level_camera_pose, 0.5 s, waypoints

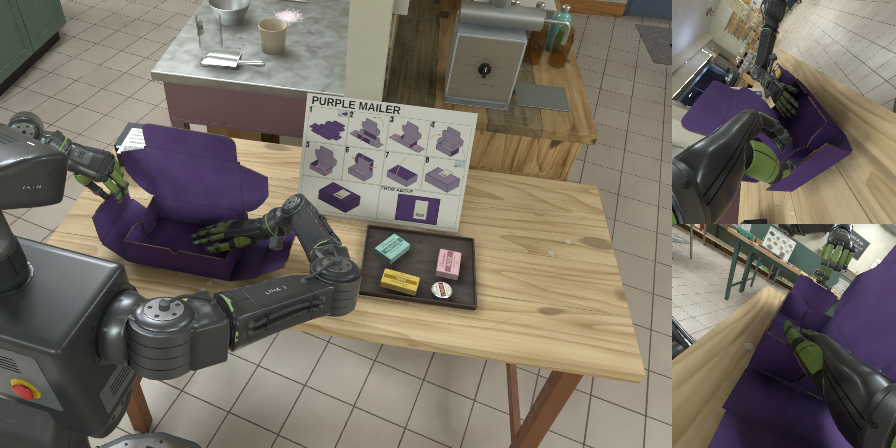R -196 1047 931, -29 95 -13, -94 -26 23, 29, tips 57 103 75, 26 141 101, 4 153 102, -18 145 97, -39 122 86. L -468 908 997, 21 96 18, -96 17 23, 21, tips 15 -29 124, 24 -65 125, 7 -65 125, -10 -40 66, -21 -39 59. Base. Camera 1051, 3 70 71, 100 -5 0
R451762483471595487406474523029t500500500i500500500m500500500r500500500l500500500 L383727499521596518404517523021t500500500i500500500m500500500r500500500l500500500 B500500500

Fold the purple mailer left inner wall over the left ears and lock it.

R451764482471595486406475523028t495502500i500503496l499501498 L368741502546589491413546518021
